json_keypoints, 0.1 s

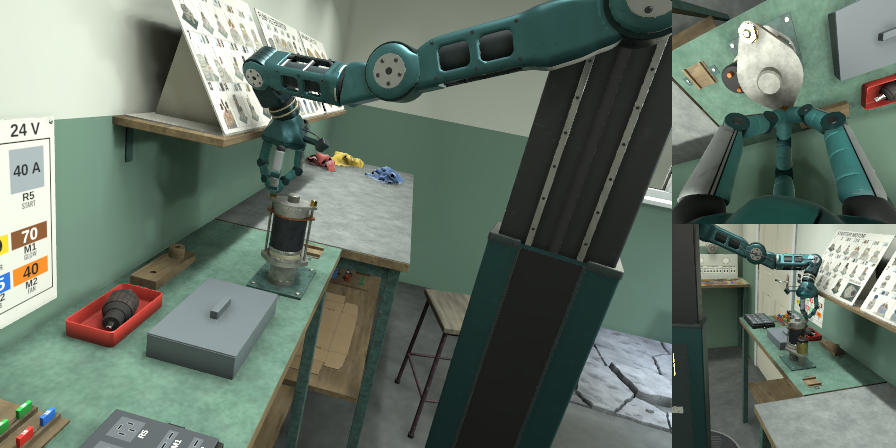R 45 -552 220, 1 -7 -100, 85 -53 5, 0, tips 0 -6 149, 9 5 150, -7 4 149. Base. Camera 821 -28 462, -86 -41 -31, -47 86 18
{"arm": {"points": [43.2, -543.8, 339.9, 36.1, -546.8, 219.7, 53.0, -557.4, 220.6], "thumb": [0.0, -5.6, 149.3], "index": [8.9, 5.2, 149.8], "middle": [-6.6, 3.8, 149.5]}, "base": [0.0, 0.0, 0.000]}

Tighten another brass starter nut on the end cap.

{"arm": {"points": [43.7, -544.4, 336.7, 32.8, -543.8, 216.2, 59.6, -560.6, 217.8], "thumb": [0.0, 10.0, 139.1], "index": [-13.7, -8.5, 133.0], "middle": [14.8, -8.4, 132.3]}, "base": [-0.1, 0.0, 0.000]}
